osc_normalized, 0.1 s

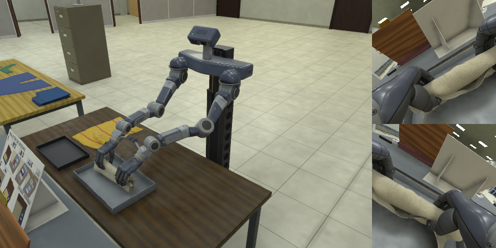R 800 -57 58, 29 15 -95, 96 -2 29, 20, tips 15 29 125, 21 64 125, 4 65 125, -12 65 122, -27 67 109. L 805 102 57, 27 -17 -95, -96 3 -28, 21, tips 15 -29 124, 21 -65 125, 4 -65 125, -13 -64 123, -27 -63 109. Base. Camera 1397 1125 990, -63 -61 -48, -69 72 -1

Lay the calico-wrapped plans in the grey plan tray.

[-0.039, 0.002, -0.046, 0.001, 0.065, 0.001, 0.62, 0.000, 0.000, 0.000, 0.000, 0.000, 0.000, 0.000, 0.000, 0.000, 0.000, 0.000, 0.000, 0.000, 0.000, 0.000, -0.039, 0.000, -0.044, 0.002, 0.053, -0.004, 0.88, 0.000, 0.000, 0.000, 0.000, -0.006, 0.006, 0.000, 0.000, 0.000, 0.000, 0.000, 0.000, 0.000, 0.000, 0.000, 0.000, 0.000, 0.000]
